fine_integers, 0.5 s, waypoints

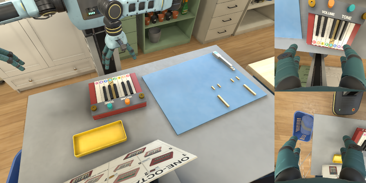R 324 -471 241, 0 0 -100, 0 100 0, 112, tips 19 -66 131, 19 66 131, -19 66 131, -19 -66 131. L 411 -35 179, 0 0 -100, 0 -100 0, 112, tips 19 66 131, 19 -66 131, -19 -66 131, -19 66 131. Base. Camera 938 -184 630, -57 24 -79, 44 89 -5
32362,-47078,24107,-1,-31387,-62,11170,1858,-6584,13116,1857,6569,13122,-1857,6569,13122,-1857,-6568,13122,41100,-3491,17944,-31380,-5,43,11170,1856,6610,13104,1857,-6606,13105,-1857,-6607,13105,-1857,6614,13101,0,0,0

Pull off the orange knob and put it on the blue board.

32282,-46932,24193,2,-31403,-25,11170,1858,-6583,13117,1857,6567,13123,-1857,6567,13123,-1857,-6567,13123,40987,-3392,17991,-31404,-9,20,11170,1856,6610,13104,1857,-6606,13105,-1857,-6607,13105,-1857,6614,13101,1518,-3318,19
